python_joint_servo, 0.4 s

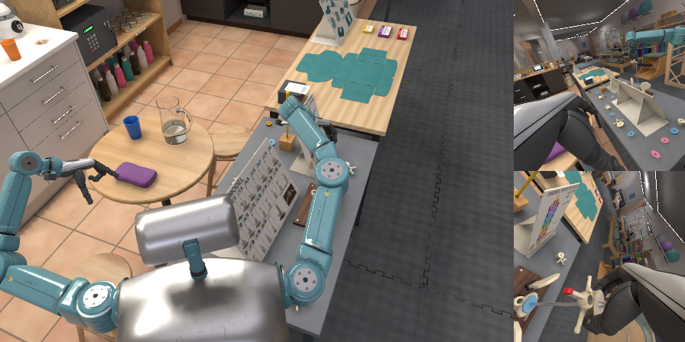R joints 120 30 -101 51 59 -105 55, 633 -424 1060, -34 -27 -90, 61 -79 1, 42, tips 15 18 124, 24 77 125, 6 74 125. L joints 100 70 -57 90 122 -83 1, 489 306 1115, -21 -43 -88, -81 58 -8, 69, tips 15 11 123, 15 -103 125, 6 -43 74. Torso joints 218. Base. Camera -368 -111 1988, 70 -5 -71, -10 -99 -4
right.servo_j([2.095, 0.525, -1.766, 0.894, 1.023, -1.828, 0.960])
right.gripper.move(0.042)
right.move_thumb(0.015, 0.018, 0.124)
right.move_index(0.024, 0.077, 0.125)
right.move_middle(0.006, 0.074, 0.125)
left.servo_j([1.740, 1.217, -0.986, 1.577, 2.131, -1.453, 0.014])
left.gripper.move(0.069)
left.move_thumb(0.015, 0.011, 0.123)
left.move_index(0.015, -0.103, 0.125)
left.move_middle(0.006, -0.043, 0.074)
torso.move(0.218)
base.move(0.000, 0.000, 0.000)

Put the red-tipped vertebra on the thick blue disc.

right.servo_j([1.934, 0.589, -1.773, 1.025, 0.992, -1.744, 1.130])
right.gripper.move(0.027)
right.move_thumb(0.015, 0.030, 0.122)
right.move_index(0.023, 0.069, 0.124)
right.move_middle(0.006, 0.069, 0.124)
left.move_index(0.015, -0.105, 0.125)
